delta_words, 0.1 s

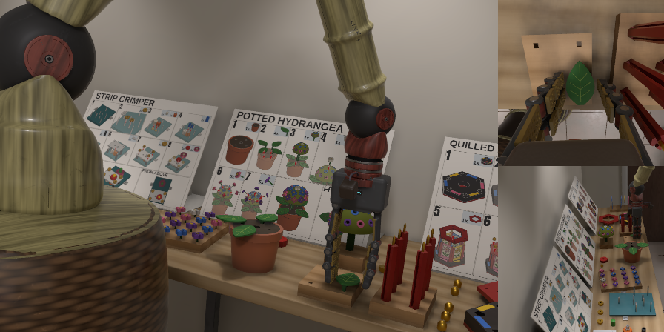R 208 363 950, -1 100 0, 92 0 -40, 49. Base. Camera 412, 2 19 98, 100 -8 0

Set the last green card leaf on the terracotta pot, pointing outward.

R left 1 near 1 close 10 B500500500
